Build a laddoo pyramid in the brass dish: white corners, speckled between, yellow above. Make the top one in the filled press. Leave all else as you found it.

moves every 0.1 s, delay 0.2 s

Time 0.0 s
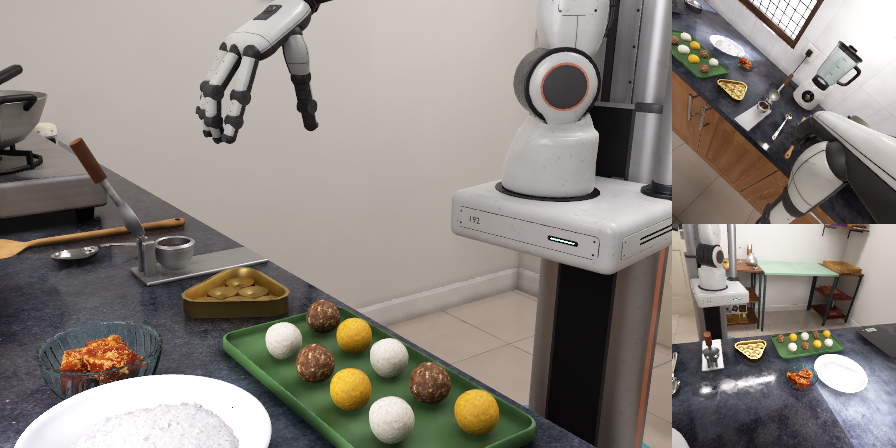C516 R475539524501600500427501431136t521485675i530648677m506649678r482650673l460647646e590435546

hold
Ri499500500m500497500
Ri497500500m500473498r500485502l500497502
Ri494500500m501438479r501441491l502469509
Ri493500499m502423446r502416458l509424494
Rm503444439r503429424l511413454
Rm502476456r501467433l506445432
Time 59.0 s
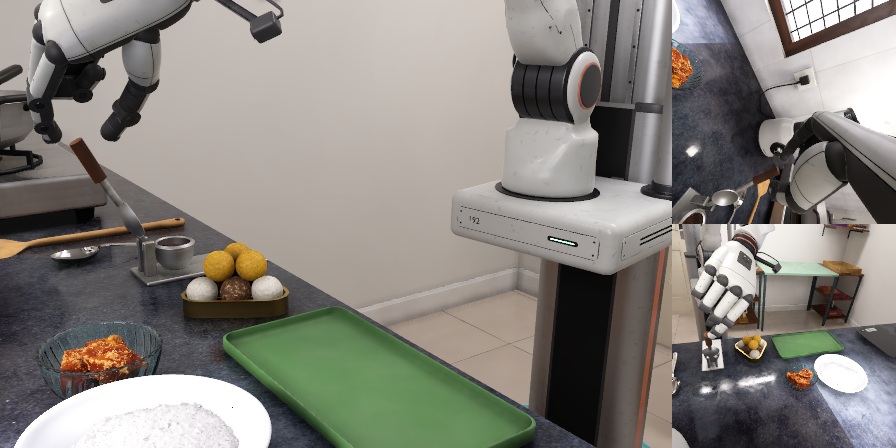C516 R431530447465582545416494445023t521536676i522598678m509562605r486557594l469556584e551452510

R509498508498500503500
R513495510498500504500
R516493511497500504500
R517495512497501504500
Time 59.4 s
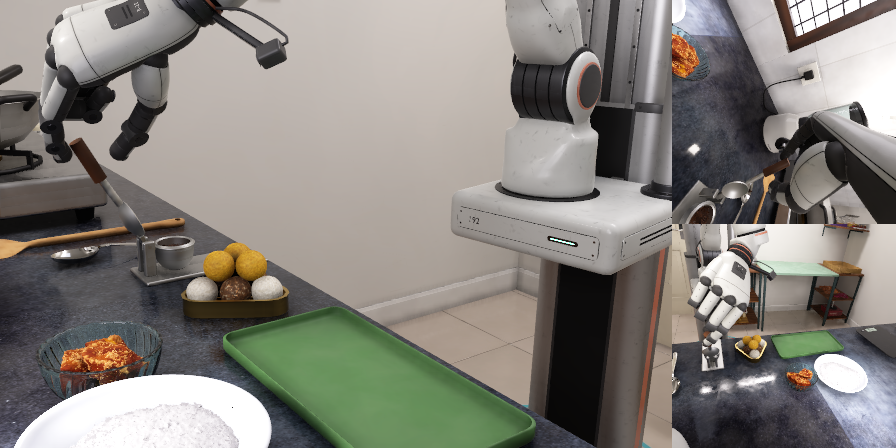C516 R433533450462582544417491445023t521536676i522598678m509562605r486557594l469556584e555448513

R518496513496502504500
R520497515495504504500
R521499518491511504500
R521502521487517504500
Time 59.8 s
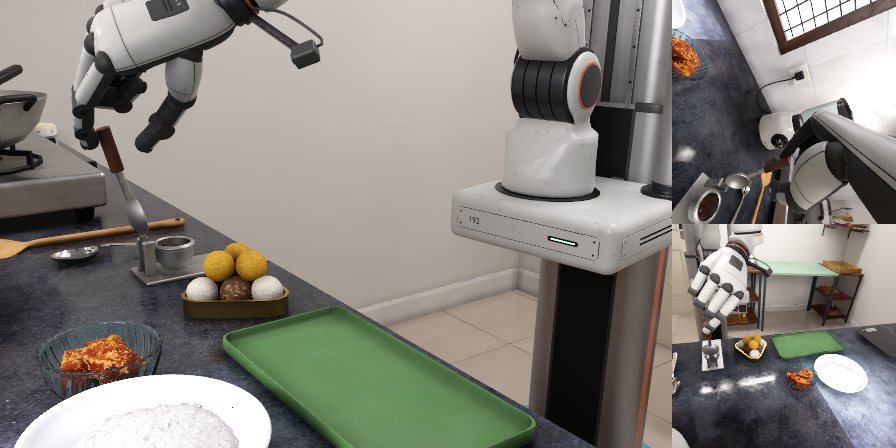C516 R440531455458581540417482448023t521536676i522598678m509562605r486557594l469556584e562443520

R522505523486520506500
R523508524486521507500
R525514523487521509500
R524517523488521511500
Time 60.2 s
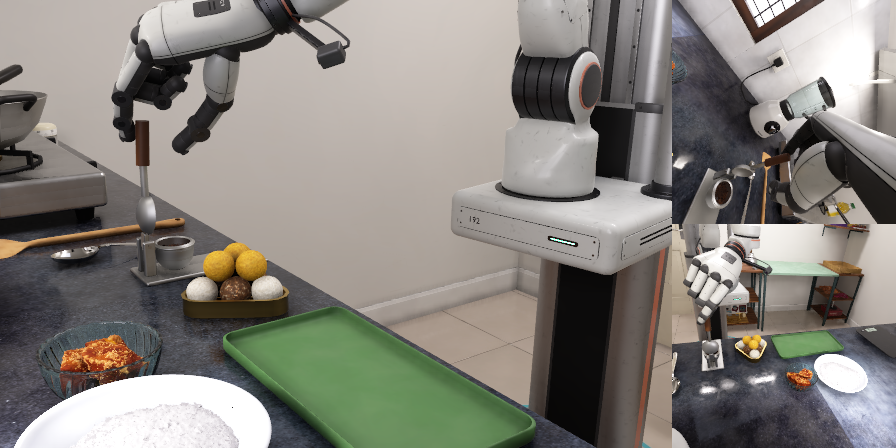C516 R449533464459585533409467474023t521536676i522598678m509562605r486557594l469556584e568440524

R524522521489521512500
R524526520490521513500
R521529516492520514500
R517528512495519515500
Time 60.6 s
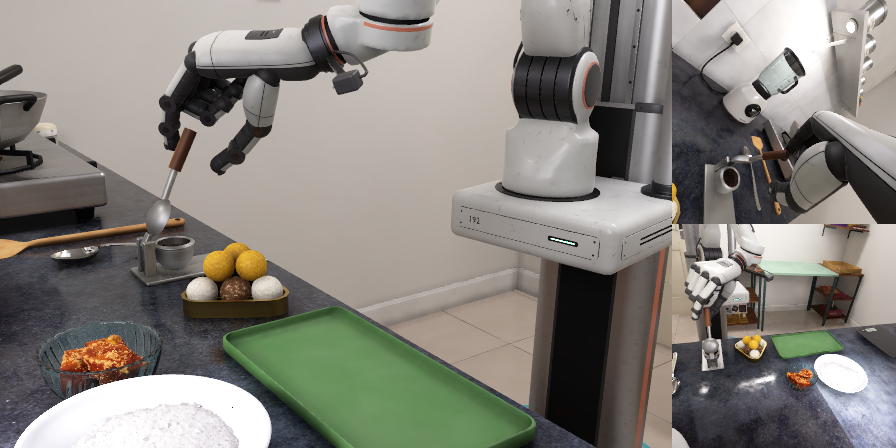C516 R459540473454584529414449509023t521536676i522598678m509562605r486557594l469556584e569441520

R513526509497515512500
R509522505499511509500
R504516504500507505500
R502512502500504501500
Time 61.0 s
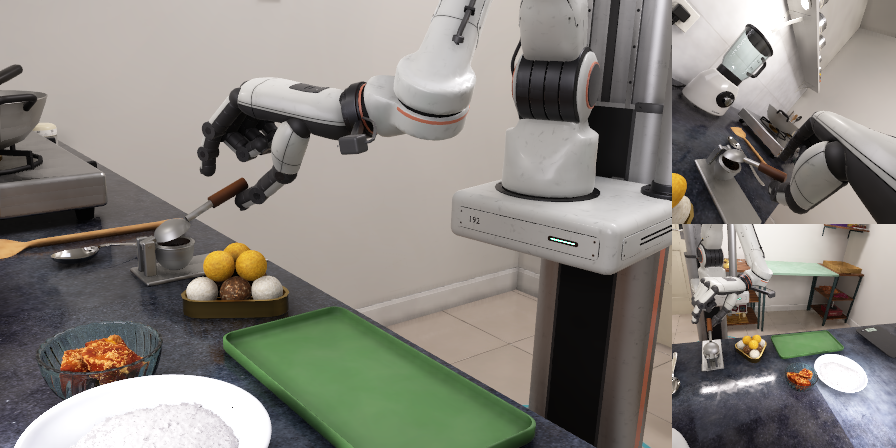C516 R466551478445576534431435533023t521535676i522598678m509562605r486557594l469556584e564448507

R501507501497504498500
R500504499493504496500
R498502497487507493500
R498500495482510490500
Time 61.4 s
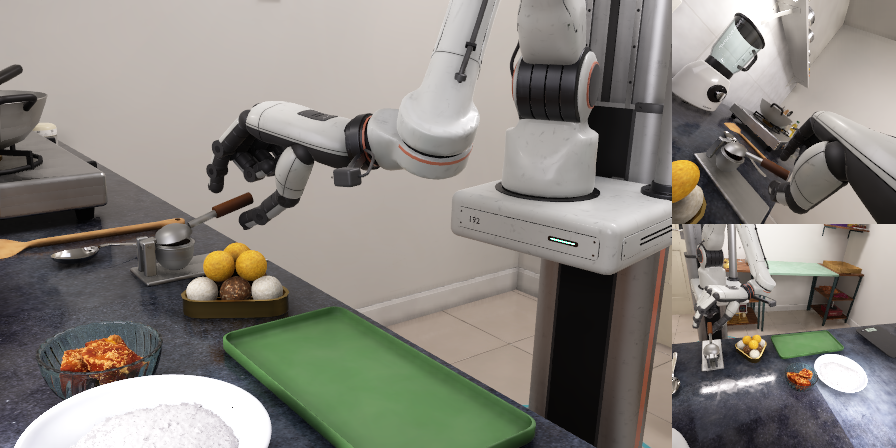C516 R466556478446576535435435539023t521536676i522598678m509562605r486557594l469556584e562450504

R498500494479511489500
R497500494479511488500
R497500494478511488500
R497500494479510488500
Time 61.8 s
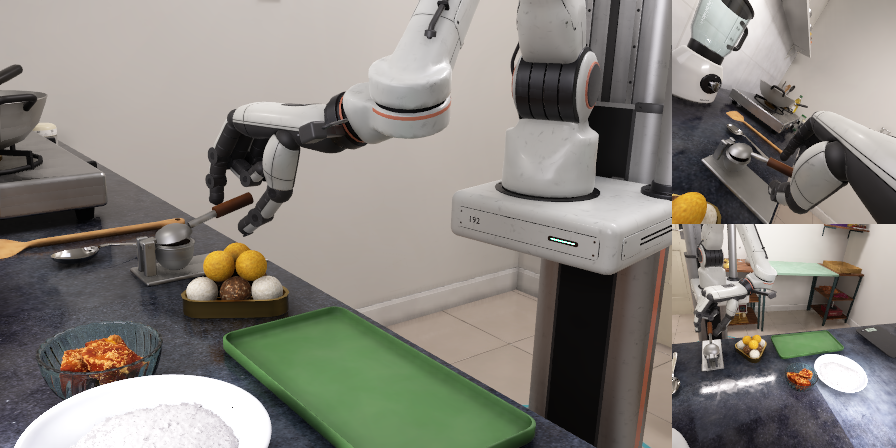C516 R466558475462590520435459564023t521536676i522598678m509562605r486557594l469556584e562447510

R497501495480510489500
R498502496483509491500
R500505498488505494500
R501507500494502497500
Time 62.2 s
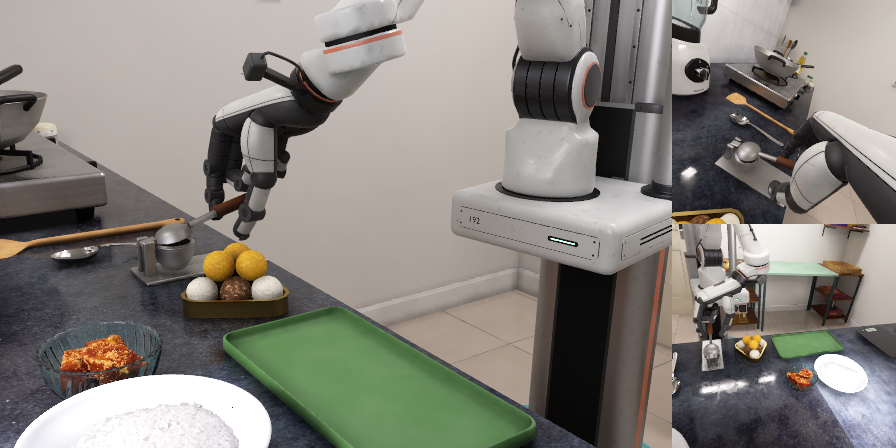C516 R466559470478598496443491581023t521536676i522598678m509562605r486557594l469556584e560445515

R502511502
R502515502
R502517502m500500502
R501518502
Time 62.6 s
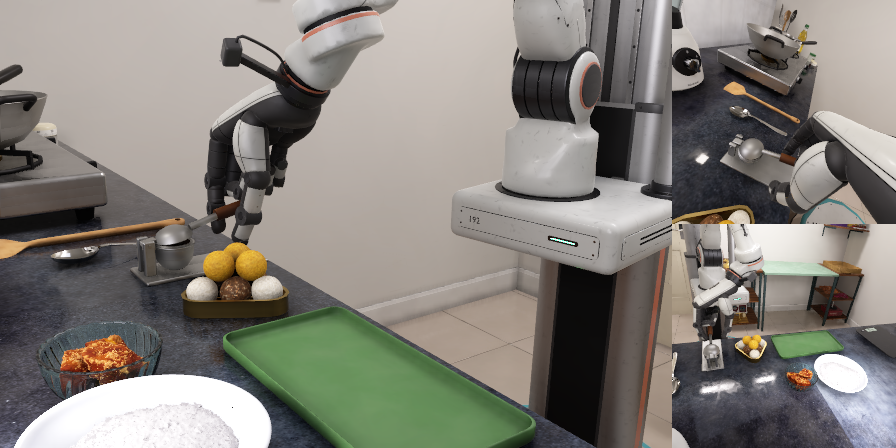C516 R466563470482598489446500584023t521536676i522598678m509562604r486557594l469556584e559446515

R501519502
R501519501m499501505
R501516501
hold
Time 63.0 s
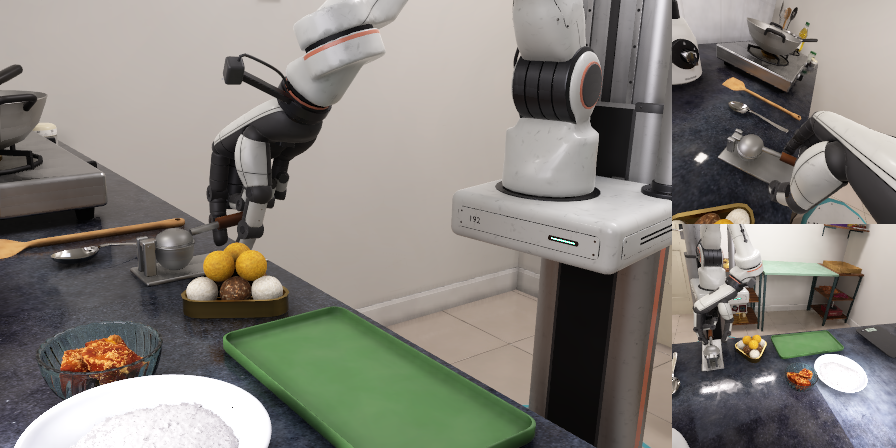C516 R466567470482598489445500584023t521536676i522598678m509561603r486557594l469556584e558447514

hold
R501505500m500501507
R501499500500499500500m500501508
R501497502504497503500m500501508
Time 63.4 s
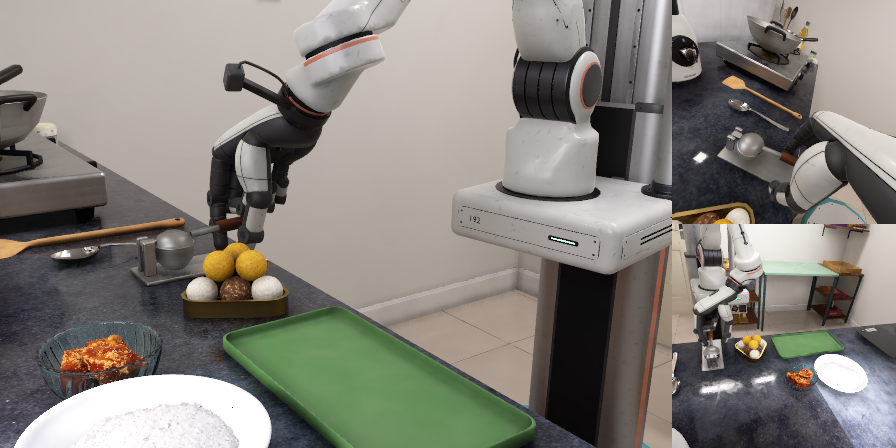C516 R466568470483598489445499584023t521536676i522598678m509562601r486557594l469556584e558447514

R501496504509494506500
R503496506515491509500
R503496506519489511500m500500499
R503496506521489512500m500499497
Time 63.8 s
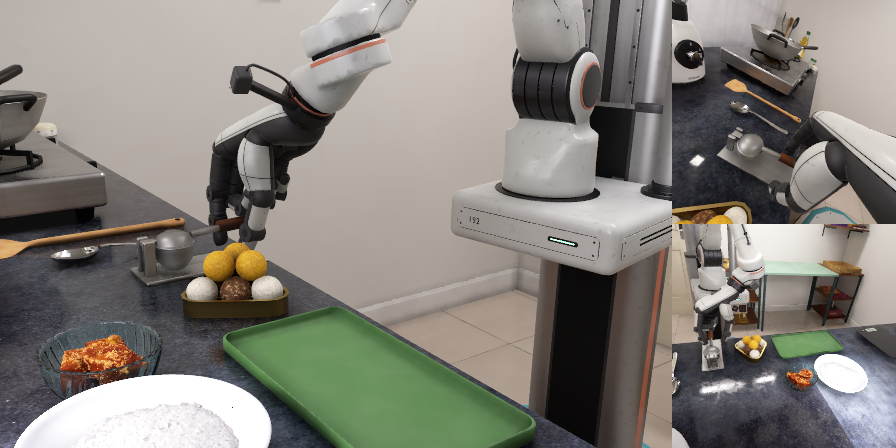C516 R466566472478598497440489580023t521536676i522598678m509562610r486557594l469556584e560447512

R502496507523488513500
R502497507522488513500m500499497
R503498507522488513500m500500498
R503498507519490512500
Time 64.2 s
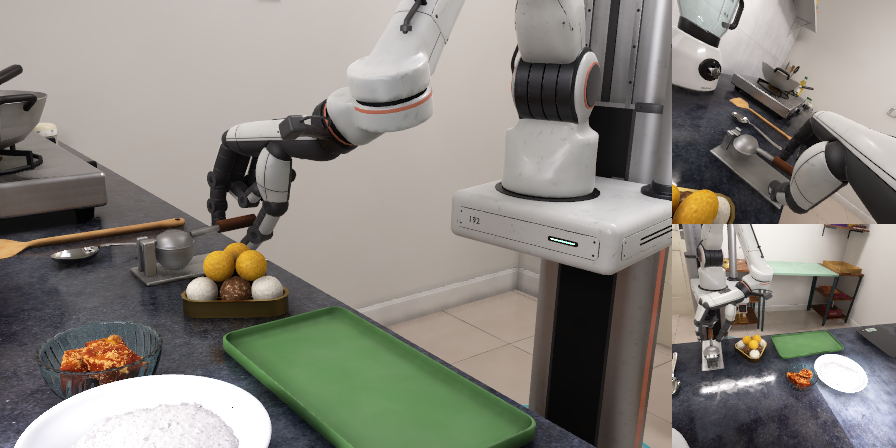C516 R466564476461589522433456559023t521536676i522597678m509562608r486557594l469556584e560450506

R502497506515492509500
R501490504508496505500
R500482501503498502500
R498472499501496498500
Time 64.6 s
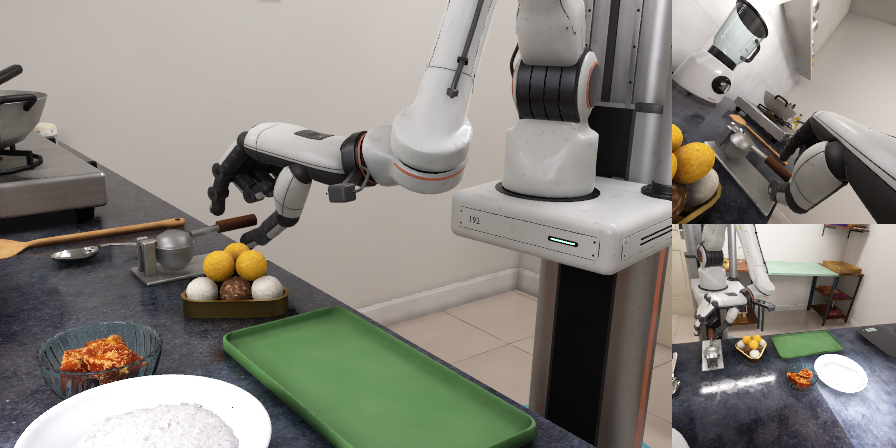C516 R466562479445576536434435537023t521536676i522597678m509562606r486557594l469556584e560452501

R494465498502492493500
R488463494504487488500
R483464490506483484500
R479468486508481484500
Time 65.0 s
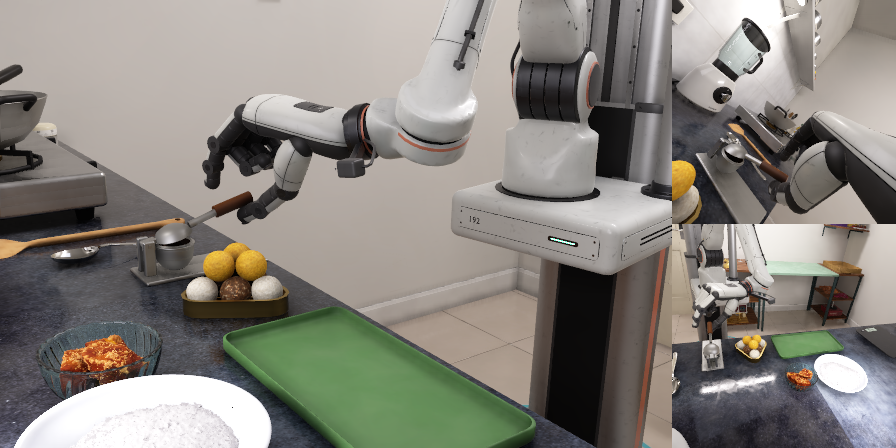C516 R465550477447578533427438528023t521535676i522597678m509562606r486557594l469556584e566444513

R478471483509480485500
R476476480511479487500
R476479478512478488500
R476485478513479490500
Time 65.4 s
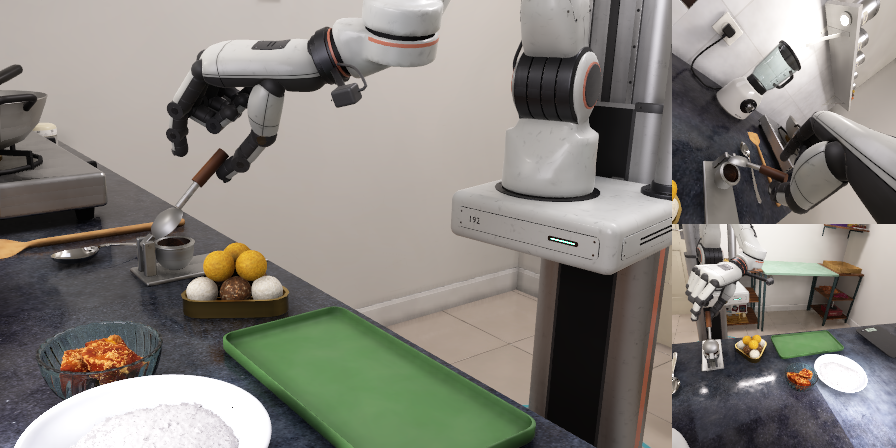C516 R456537470458585532410456498023t521535676i522597678m509562606r486557594l469556584e569440523

R477488478513479492500
R480493480512481494500
R483495482511484496500
R485499486508488498500
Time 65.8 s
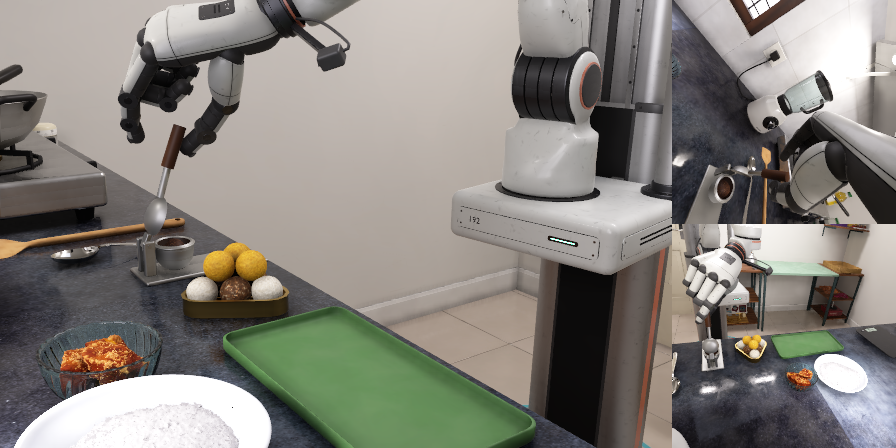C516 R446531461460584537411475463023t521535676i522597678m509562606r486557594l469556584e565442522

R487501489506491498500
R488502490504495497500
R487502490502498497500
R486502492501500497500
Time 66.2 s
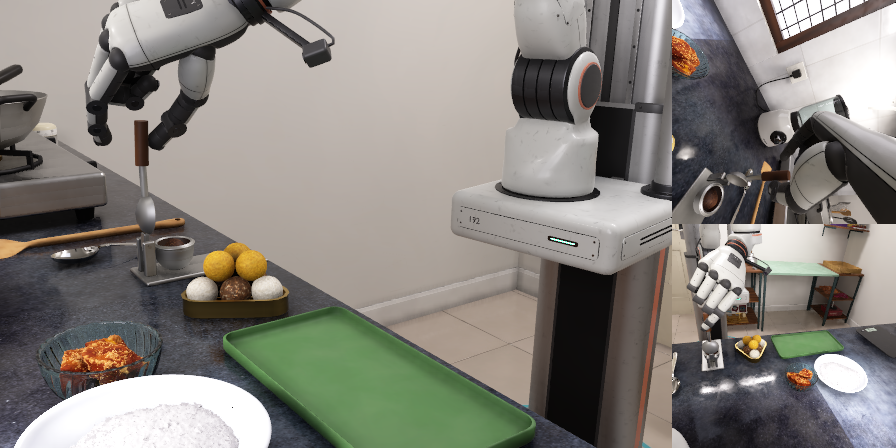C516 R439531455458581541417485446023t521535676i522597678m509562606r486557594l469556584e560445518

R487503493501500497500
R489503494501500498500
R491503495501500499500
R496501497
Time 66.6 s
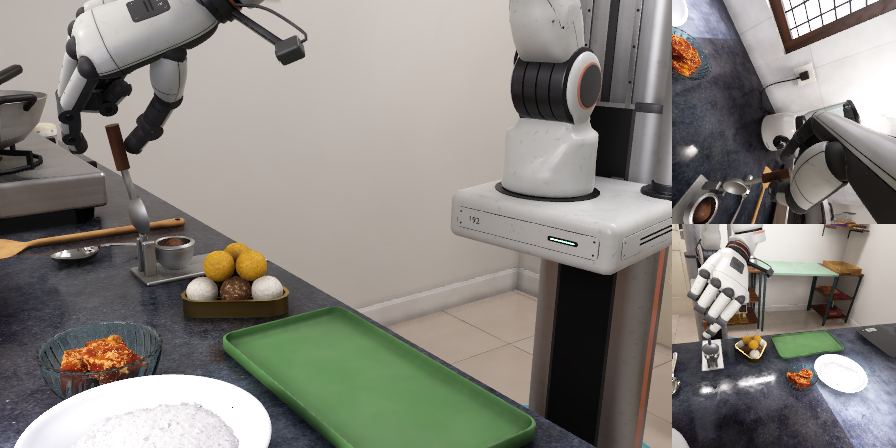C516 R434533451462582544417491445023t521535676i522597678m509562606r486557594l469556584e554449513

R499500500500500500500
R501499501
hold
R501498500
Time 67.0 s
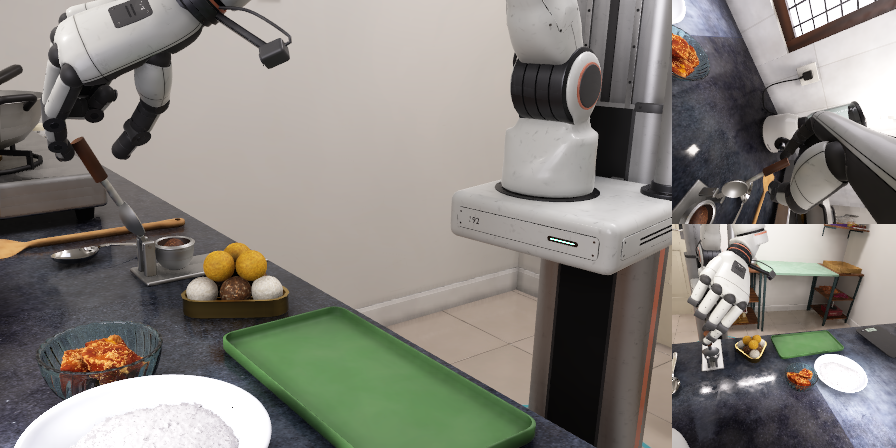C516 R432533450463582544417492445023t521535676i522598678m509562606r486557594l469556584e553450512

R503491497
R505483494499501500500
R507478492494509499500
R509479493488518497500
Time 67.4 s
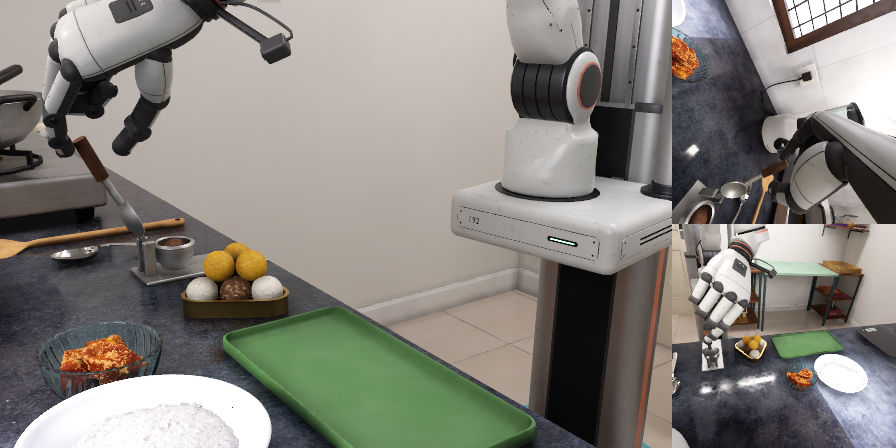C516 R433530448463582544416492446023t521535676i522598678m509562606r486557594l469556584e553450512

R513489497485524497500
R517500504484526497500t500497500i499503499
R519508508483526497500t500492500i499508499
R519510511483526496500t500489500i499511500
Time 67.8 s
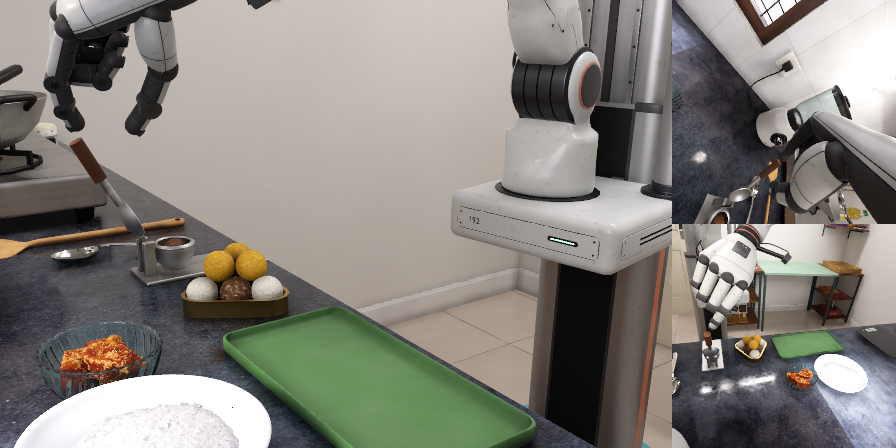C516 R439526447480591535403487477023t521535676i522598678m509562606r486557594l469556584e554450510

R518512511484526496500
R518512511484526496500
R519513512484527496500i500501500
R519513513484527497500
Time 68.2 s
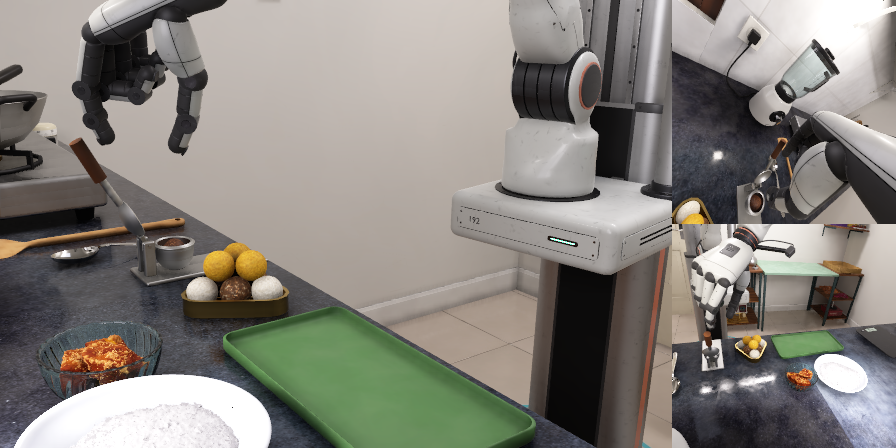C516 R448531449494599515402491519039t521525676i521608678m509562606r486557594l469556584e556449512

R519514512486525503500
R520516512488526509500
R519518512490526513500
R517520512491526514500
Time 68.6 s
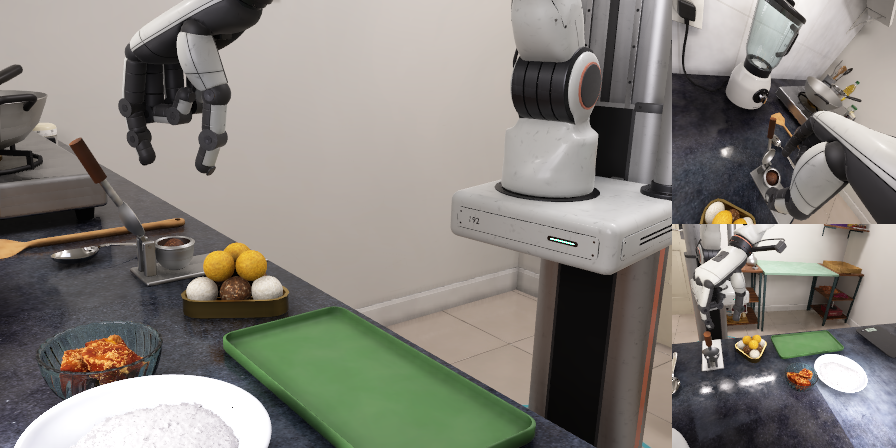C516 R456537453491599494417496556040t521524676i521609678m509562606r486557594l469556584e560446515

R513522512491525514500
R509523512491525514500
R506524512491526514500
R503524511491526514500
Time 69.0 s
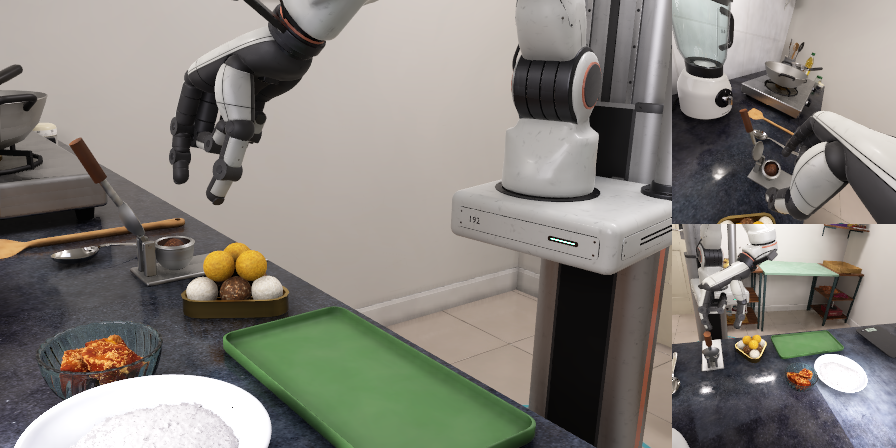C516 R460546458466593488446491584040t521524676i521609678m509562606r486557594l469556584e562446513

R501523510491525513500
R499521510491523512500
R498515508493518509500
R498509505496511506500
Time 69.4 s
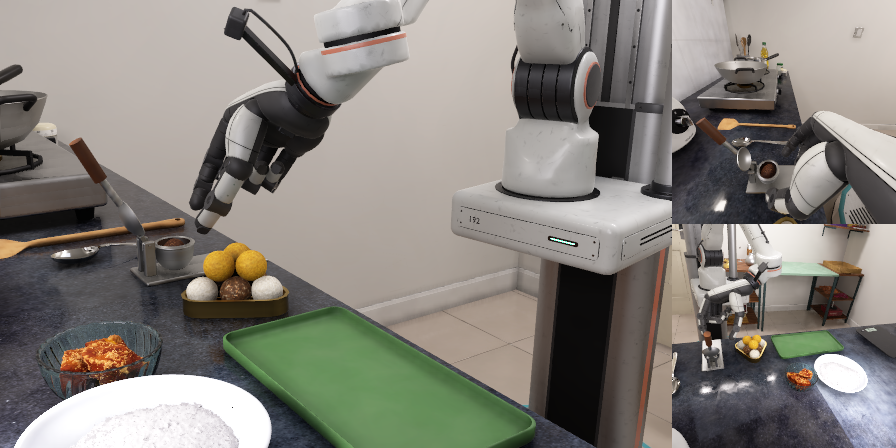C516 R459556462444582492482497598040t521524676i521609678m509562606r486557594l469556584e558451505

R499504503498505503500
R500501502
hold
hold
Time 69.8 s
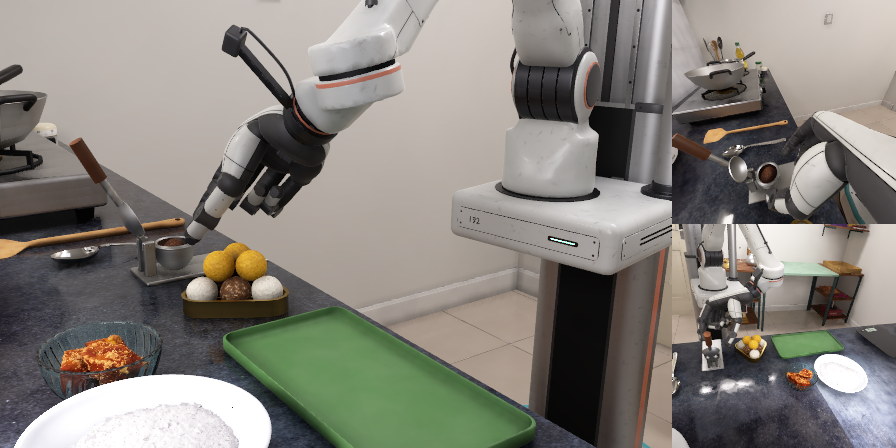C516 R458558463438578495492500600040t521524676i521609678m509562606r486557594l469556584e556453503

hold
R495505500500501500500
R489512499
R485518499500501499500
R485518499t500504500i500497500
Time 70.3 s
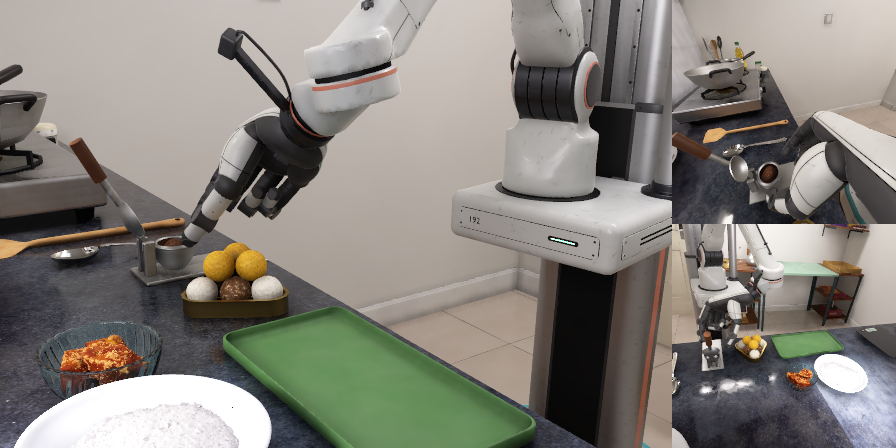C516 R456561463438579496493500600040t521524676i521609678m509562606r486557594l469556584e554456501

R488514499t500506500i500495500
R492509500i500495500
R497504501t500505500i500495500
Rt500504500i500495500
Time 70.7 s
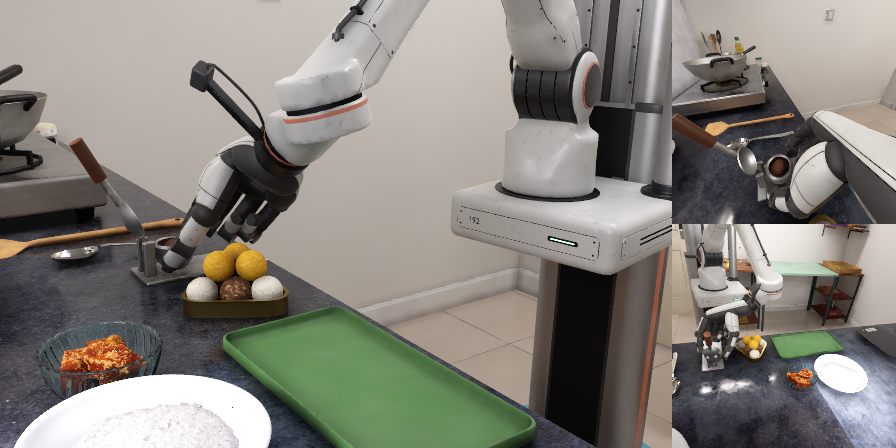C516 R450568462439579496494500600033t521529676i521605678m509562606r486557594l469556584e549461498

Rt500504500i500495500
Rt500504500i500495500
Rt500504500i500495500
Rt500504500i500494500
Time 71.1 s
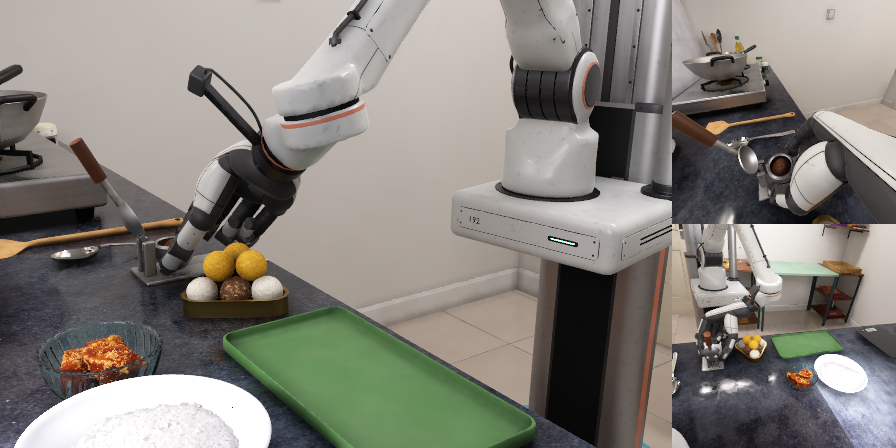C516 R450568462439579496494500600026t521534676i522600678m509562606r486557594l469556584e549461498

Rt500499500i500499500
R500498501t501511498i501487497m500500498r500500498l501500499
R500494501t502525493i503474492m500499495r500500496l501501496
R500489501t503536489i505464488r500500496
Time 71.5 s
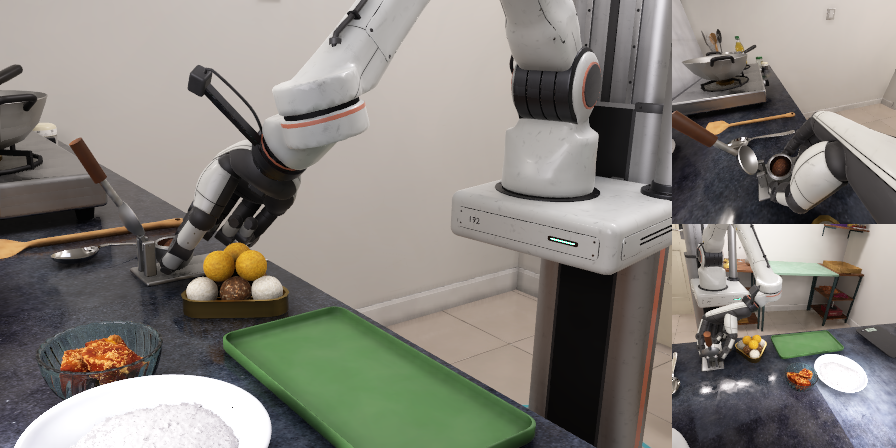C516 R450568463439579496494500600023t521535677i522598678m509562605r486557594l469556584e549461498

R500480501t504535489m500500495r500500496l501501496
R501473500t505535489i506465488m500500495r500500496l501501497
R503462498r500500496l501501497
R505455495499501499500m500500496r500501496l500501497
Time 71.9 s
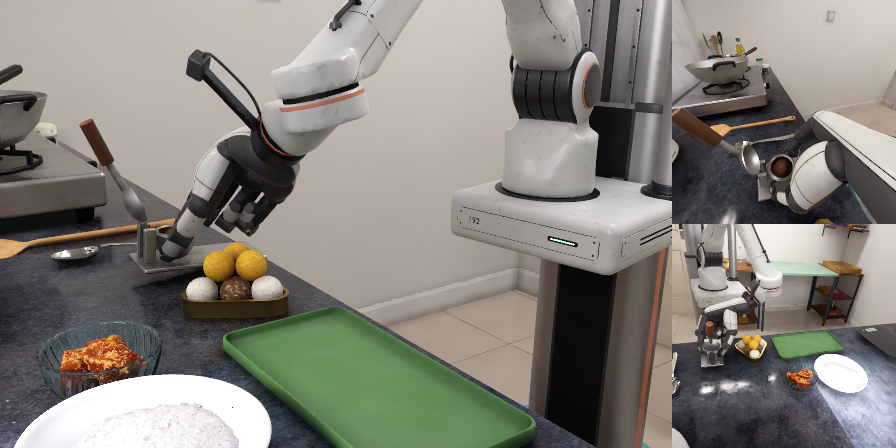C516 R450561462439579496494500600020t520537676i522596678m509561599r486557588l470557579e551458500

R511455487494502497500m500500496r500501496l500501497
R517462477489503494500
R523474468486503493500m500500496r500501496l500501497
R527487463486503492500
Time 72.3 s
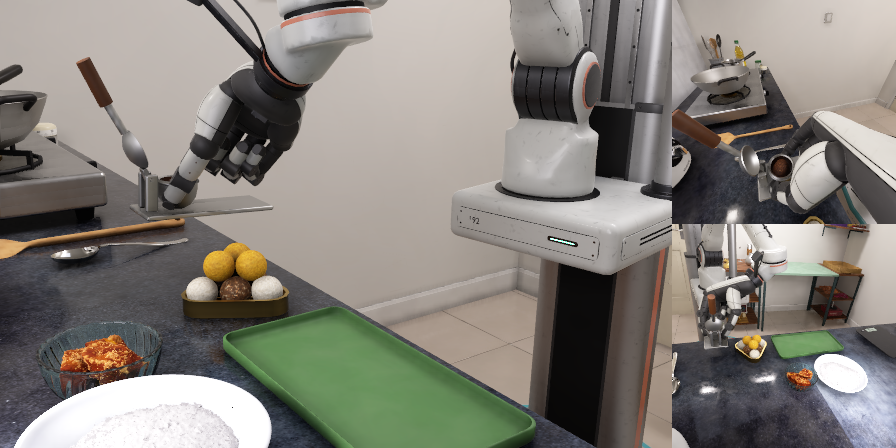C516 R455544456443581491496509600020t520537676i523596678m509561594r486558584l470558575e556452504

R529495461486503492500m500501497r499501497l500501497
R529497461485503492500
R529498462485503492500m500502498r499502499l500500499
R529499462486503492500
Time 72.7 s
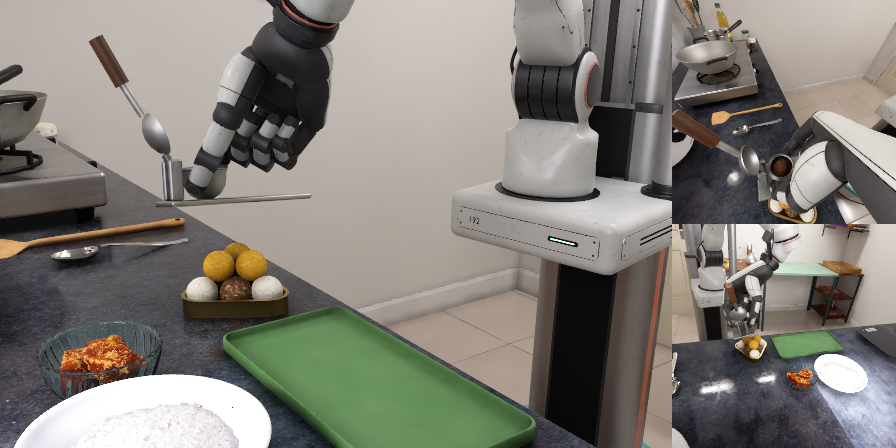C516 R467541439451584476504529596021t521537676i523596678m509562590r486559580l469560572e559452503

R530499461486502492500
R529499462485502492500
R529499462485502492500
R529499462485503492500
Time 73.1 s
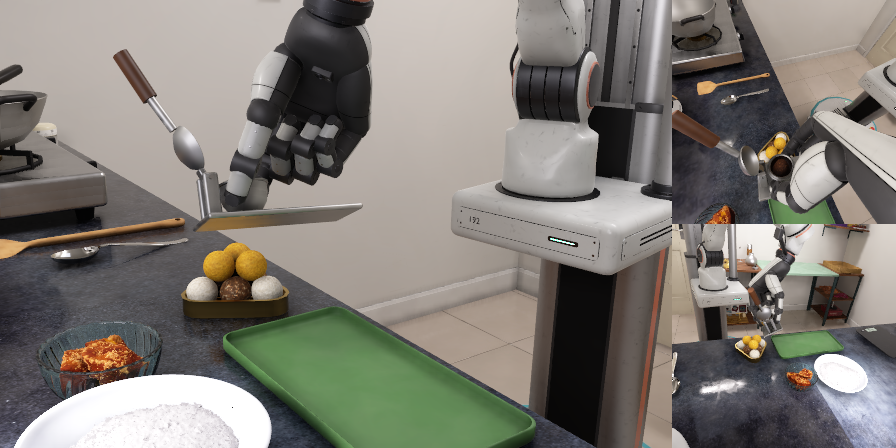C516 R480541421459583462513547587021t521537676i523596678m509564589r485560580l469559572e561452501

R530499461485503492500
R530499461485502492500
R529499462485502492500t506535489r500501499
R529500463485503491500
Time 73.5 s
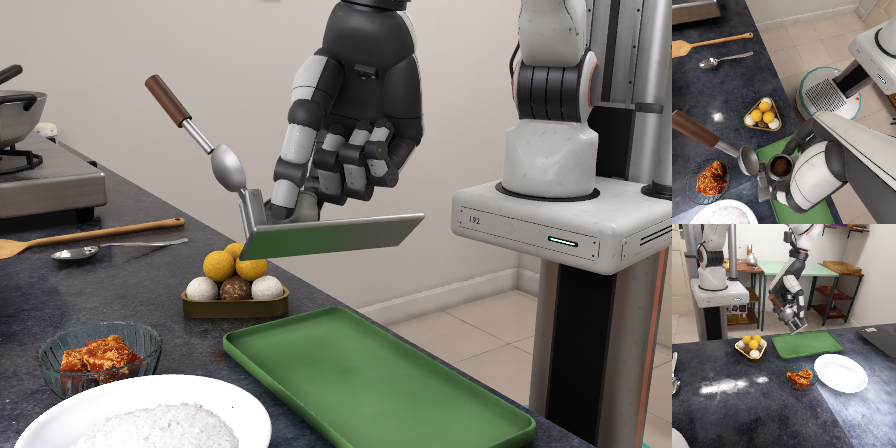C516 R493541403465577447523562575021t521537676i523596678m509564589r485560580l469559572e562453499

R529500462485503491500
R528501463484502492500
R523503471483502491500
R517506481481503490500
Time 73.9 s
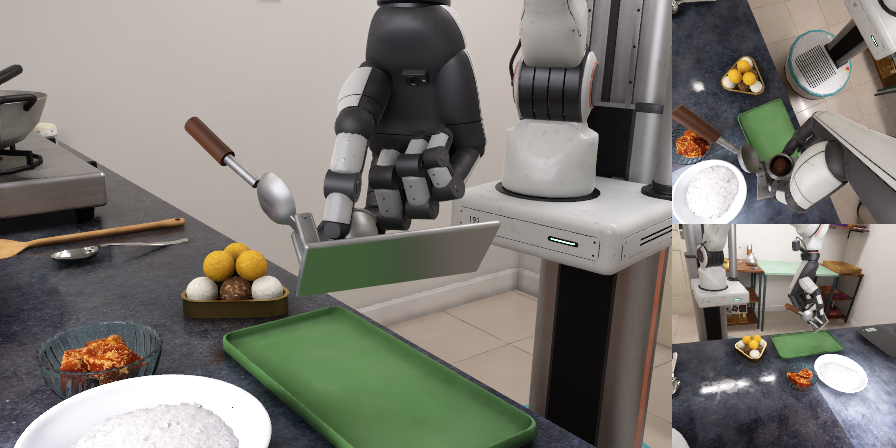C516 R506542385471569433534573560021t523538676i523596678m509564589r486561579l469559572e564454497

R511510488480504489500
R510514490480504489500
R507517494481503490500
R504518497482503490500
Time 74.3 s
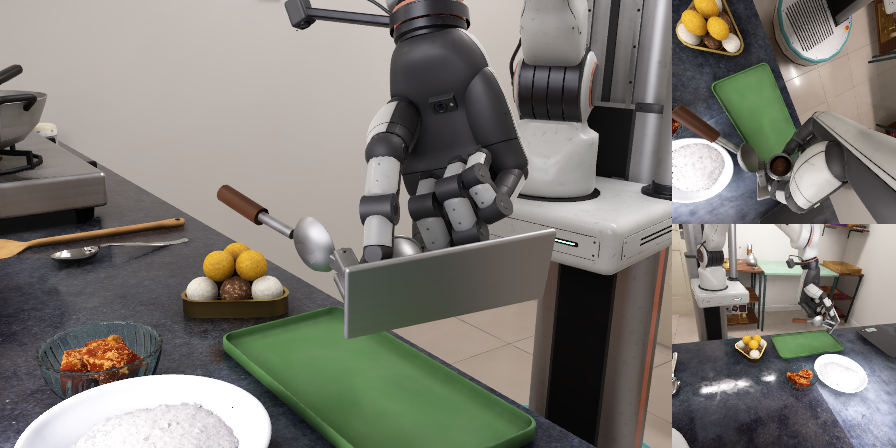C516 R512546376475552418549579536021t523538676i523596678m509564589r486561579l469559572e564452501

R502517500482504490500
R501514502483504491500t502534489
R500513504484503492500
R499512503485503492500
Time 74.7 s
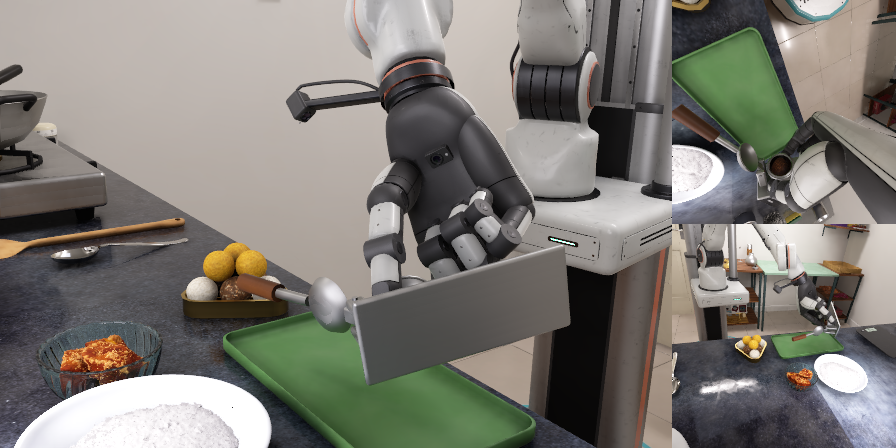C516 R514552374476534409562578512021t524538676i523596678m509564589r486561579l469559572e561451503

R500510503487503493500
R500507503491502495500
R500504503494501497500
R499500502
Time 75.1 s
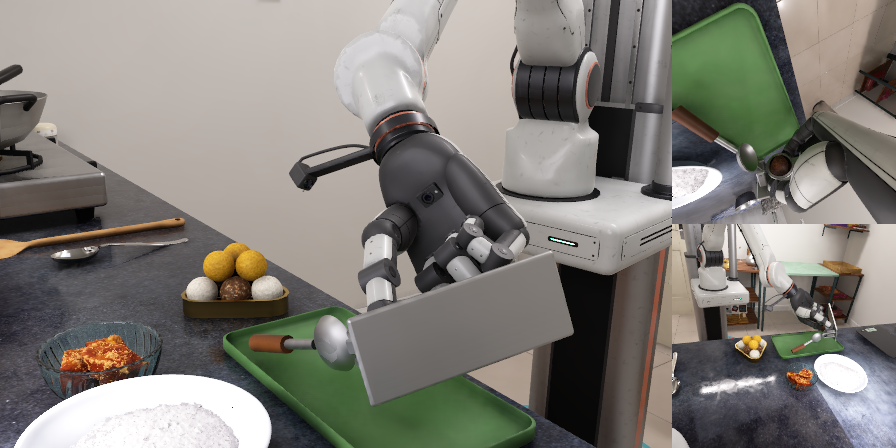C516 R514556374475519405570572496021t524538676i523596678m509564589r486561579l469559572e558453502

hold
hold
hold
hold
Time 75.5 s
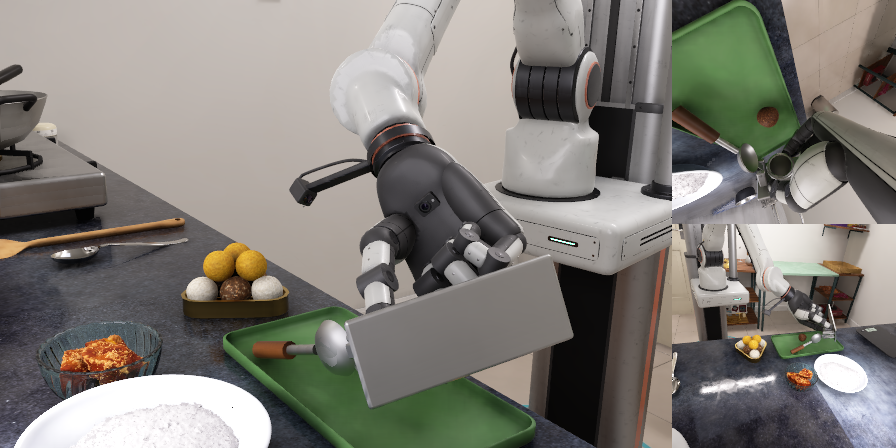C516 R514556374475517405570571494021t523538676i523596678m509564589r486561579l469559572e557453502

hold
R500498502
hold
hold
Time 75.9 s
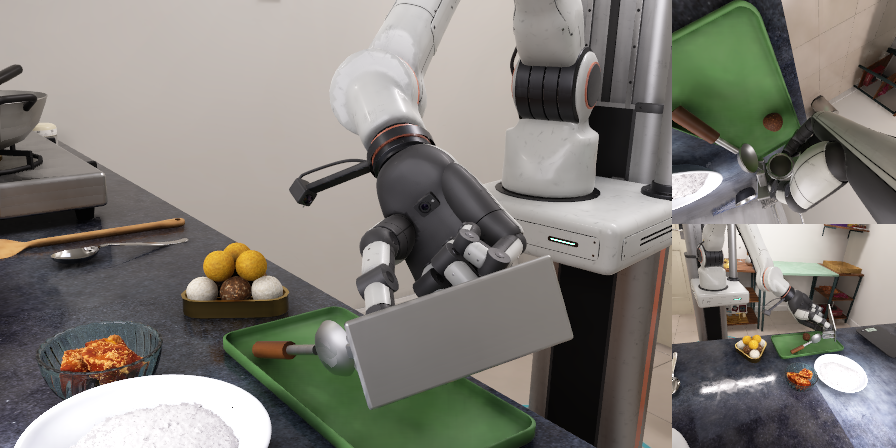C516 R514556374475517405570571494021t523538676i523596678m509564589r486561579l469559572e557453502

R500498502
hold
R500496502502499501500t501534489
R500494501504499502500
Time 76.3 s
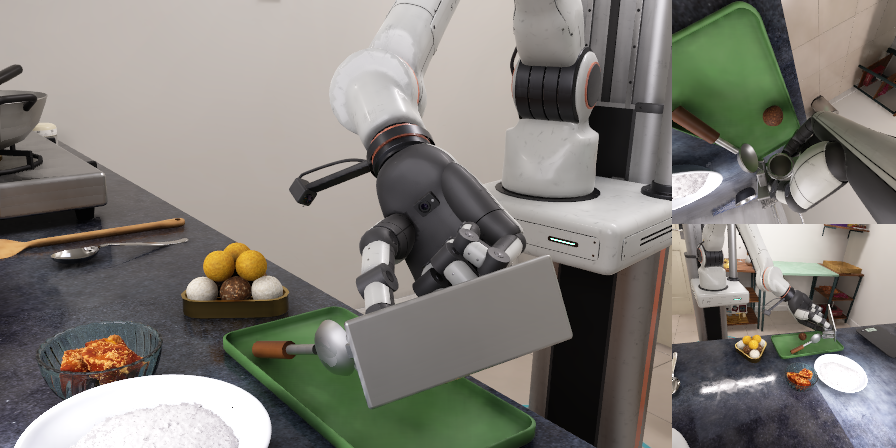C516 R514556375475517405570571494021t523538676i523596678m509564589r486561579l469559572e557453502

R500489501509498504500
R500486501513497507500
R499482501515496509500
R499483501516496509500
